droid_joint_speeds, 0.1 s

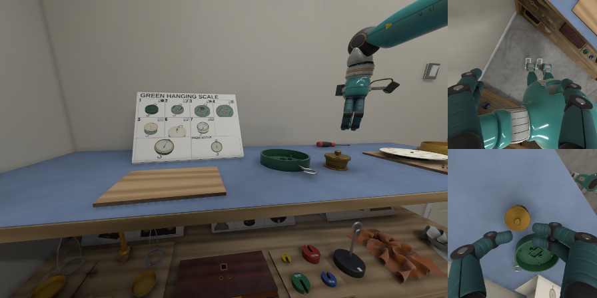R joints 105 132 -95 95 -72 82 58, 280 -647 128, 1 1 -100, -26 97 0, 28, tips 0 -23 129, 12 22 131, -12 22 131. L joints 154 84 -74 112 -40 114 -16, 302 217 398, 0 0 -100, 0 -100 0, 126, tips 0 75 145, 12 -74 147, -12 -74 147. Torso joints 412. Base. Head -40 13. Camera 171 -60 174, 75 -63 -22, -64 -77 0

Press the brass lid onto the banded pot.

[-0.01, 0.19, 0.19, 0.13, 0.07, 0.19, 0.00, 0.78, 0.000, 0.000, 0.000, 0.000, 0.000, 0.000, 0.000, 0.000, 0.000, 0.00, -0.01, 0.00, 0.00, 0.00, 0.00, 0.00, 0.00, 0.000, 0.000, 0.000, 0.000, 0.000, 0.000, 0.000, 0.000, 0.000, 0.000, 0.000, 0.000, 0.00, 0.00, 0.00]
